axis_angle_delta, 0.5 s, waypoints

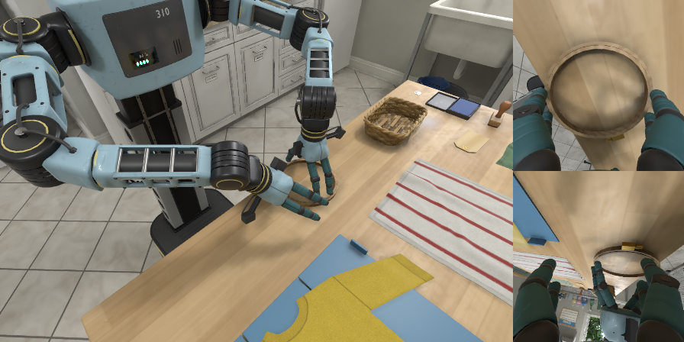R 571 39 80, 17 64 -75, -98 4 -20, 112, tips 19 -66 131, 19 66 131, -19 66 131, -19 -66 131. L 519 148 30, 0 0 -100, 94 -33 0, 112, tips 18 76 126, 19 -76 126, -19 -76 127, -19 76 126. Camera 815 -283 569, -53 45 -71, 68 74 -4

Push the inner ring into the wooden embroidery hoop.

right position: 0.0 0.0 0.0; index: 0.0 0.0 0.0; middle: 0.0 0.0 0.0; ring: 0.0 0.0 0.0
left position: -0.1 -0.2 -1.2; thumb: 0.0 0.0 0.0; index: 0.0 0.0 0.0; ring: 0.0 0.0 0.0
